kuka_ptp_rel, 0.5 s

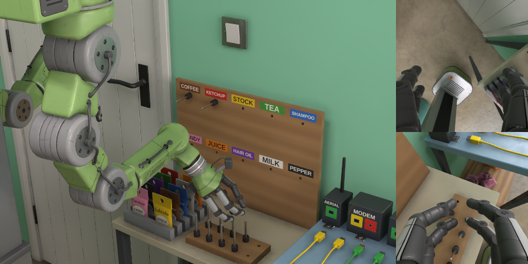R joints -4 -28 45 75 116 93 -41, 464 -318 140, 28 -56 -78, -93 -36 -7, 15, tips 18 -15 147, 18 15 147, -18 16 147, -18 -16 146. L joints 10 2 46 70 105 165 -136, 516 274 266, 0 0 -100, 63 -78 0, 126, tips 18 74 147, 18 -74 147, -18 -74 147, -18 74 147. Torso joints 793. Base. Camera -792 -1027 1011, 76 50 -41, 54 -84 -3

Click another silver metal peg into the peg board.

R: PTP_REL {A1 0.47, A2 -0.20, A3 -0.48, A4 -0.70, A5 -0.61, A6 -1.29, A7 -2.08}
R: GRIP(14.9)
